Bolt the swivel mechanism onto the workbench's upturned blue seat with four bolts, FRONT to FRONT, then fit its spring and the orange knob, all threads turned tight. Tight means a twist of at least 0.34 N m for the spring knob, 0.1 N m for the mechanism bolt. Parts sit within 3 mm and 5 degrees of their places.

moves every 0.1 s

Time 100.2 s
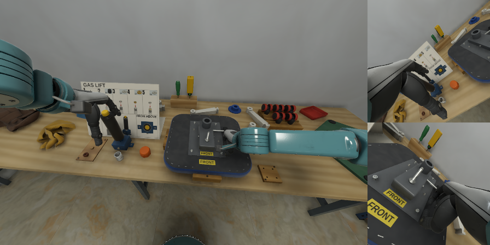C544 R551612327500600501512499599009t518529606i518561608m506544569e617549278 L448563312500600500499500400096t515512623i521394624m504394625e379519261

R536463516500507500500t499496500i499506500m500500504
R540469517499507500500t498491500i498510500m500500503
R539474517500507500500t498486502i498515500
R535478516500507500500t498488505i498515505
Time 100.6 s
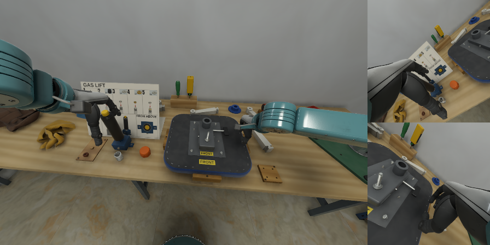C544 R567598334500600500522500598022t516521607i517572608m506543574e624541270 L448563312500600500499500400096t515512623i521394624m504394625e379519261

R534481515500506500500t499491505
R535481515500506499500e508490488
R540479517500507499500e508489488
R542477518500507500500
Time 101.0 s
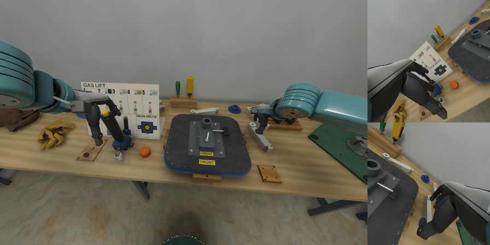C544 R580591339500600500530500595036t515512612i515582613m506543574e628538265 L448563312500600500499500400096t515512623i521394624m504394625e379520261

R539479517500506500500
R532482514500506500500
R519489508
hold
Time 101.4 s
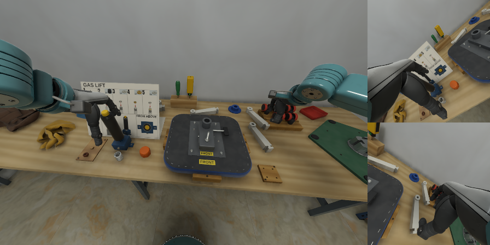C544 R595582346499600500538500592036t515512612i515582613m506543574e629536263 L448563312500600500499500400096t515512623i521394624m504394625e379519261

hold
hold
hold
B500500501
B505500508
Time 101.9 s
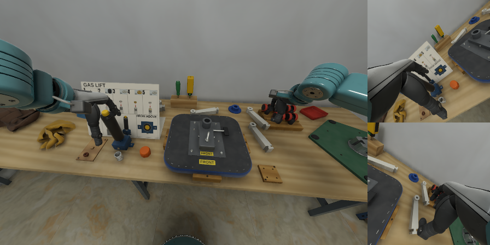C544 R595582346500600500538500592036t515512612i515582613m506543574e629536263 L448563312500600500499500400096t515512623i521394624m504394625e379519261

B514500522
B524501538
B533503552
B539504561
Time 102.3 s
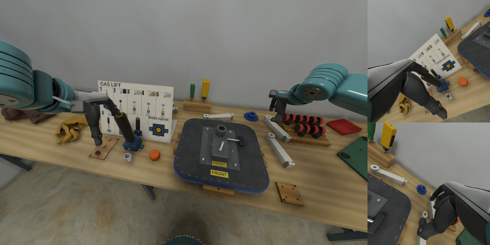C544 R595582346500600500538500592036t515512612i515582613m506543574e630536258 L448563312500600500499500400096t515512623i521394624m504394625e380519262

B543504567
B544503569
B542503567
B538504561
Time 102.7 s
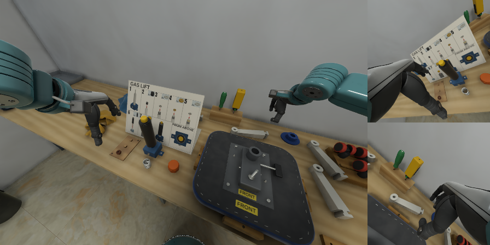C544 R595582346500600500538500592036t515512612i515582613m506543574e630536257 L448563311500600500499500400096t515512623i521394624m504394625e380519261

B532503552
B524502539
B515501524
R501500498501500500500 B506500509
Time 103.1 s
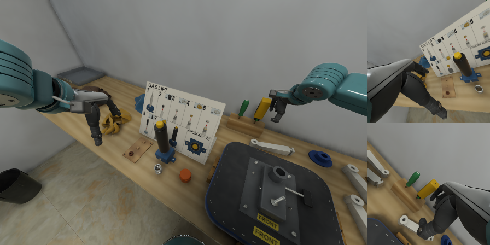C544 R595582346500600500538500592036t515512612i515582613m506543574e629536262 L448563311500600500499500400096t515512623i521394624m504394625e379519260

hold
hold
hold
R500500501
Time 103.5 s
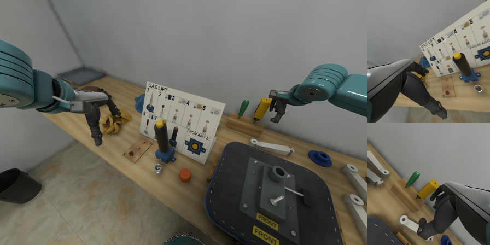C544 R595582346500600500538500592036t515512612i515582613m506543574e629536263 L448563312500600500499500400096t515512623i521394624m504394625e379519261

hold
hold
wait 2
Rt500499501i500501502m500500502
Rt501495506i501507508m499502514
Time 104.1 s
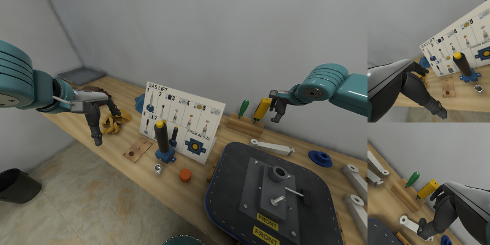C544 R596582346500600500538500592037t515511613i515583614m506543575e629536263 L448563312500600500499500400096t515512623i521394624m504394625e379519261

Rt501487511i503516512m498512534
Rt500480509i504520508m499542546
Rt498482505i506514503m501555535
Rt502489500i506506500m502549516
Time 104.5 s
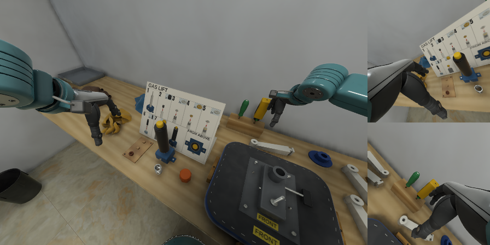C544 R596582346500600500538500592091t515491623i521605624m505588625e629536263 L448563312500600500499500400096t515512623i521394624m504394625e379519261

Rt500495500i504502500m502528503
Ri502501500
Rm500504500
hold
Rt500503501
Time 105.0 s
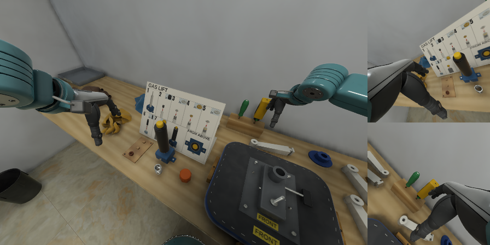C544 R596582346500600500538500592096t516488623i524606624m506606626e629536263 L448563312500600500499500400096t515512623i521394624m504394625e379519261

R501492502500501500500t500511501i500494501m500494499
R502480505500502500500t500516501i500488501m500489500
R504474516500504500500t499514501i500488501m500488500
R508476529500505500500t499512500i500488500m500487500
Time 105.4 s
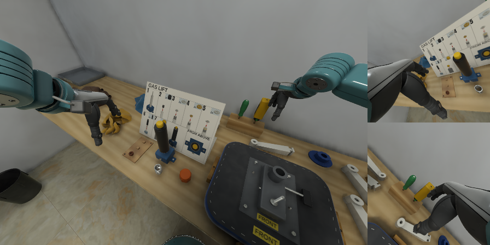C544 R596577347500600501540500592082t516500624i523597626m506598625e628534265 L448563312500600500499500400096t515512623i521394624m504394625e379519261

R510483534500505500500t500505500i500489500m500488500
R509492530500504500500t500505500i500490500m500489500
R509498529500504499500t500504500i500496500m500495500
R511502533500504499500t500501500i500501500m500499500
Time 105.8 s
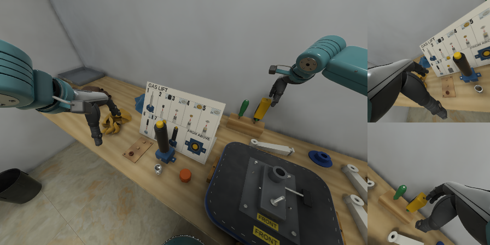C544 R600571362500600500547500588059t515509625i523583626m506583625e621532274 L448563312500600500499500400096t515512623i521394624m504394625e379519261

R511506533500504500500t500505500i500499500m500499500e479498522
R509510528501504500500t500501500
R506509518t500502500i500499500m500498500
R502506508t500504500i500497500m500496500
